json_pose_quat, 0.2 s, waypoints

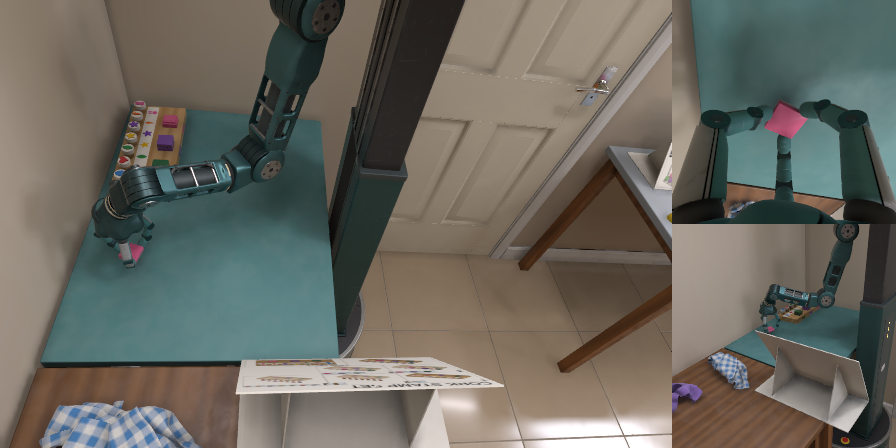R 430 191 43, 0 0 -100, -98 22 0, 39, tips 0 -24 150, 26 15 151, -25 15 151. Base. Camera 129 788 919, -16 -62 -77, -99 5 16
{"arm": {"position": [0.430, 0.191, 0.043], "rotation": [0.001, -0.626, 0.780, -0.002], "gripper": 0.039, "thumb": [0.000, -0.024, 0.150], "index": [0.026, 0.015, 0.151], "middle": [-0.025, 0.015, 0.151]}, "base": [0.000, 0.000, 0.000]}

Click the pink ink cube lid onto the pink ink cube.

{"arm": {"position": [0.429, 0.125, 0.055], "rotation": [-0.002, -0.554, 0.833, -0.002], "gripper": 0.024, "thumb": [0.000, -0.019, 0.148], "index": [0.011, 0.007, 0.145], "middle": [-0.011, 0.006, 0.145]}, "base": [0.000, 0.000, 0.001]}
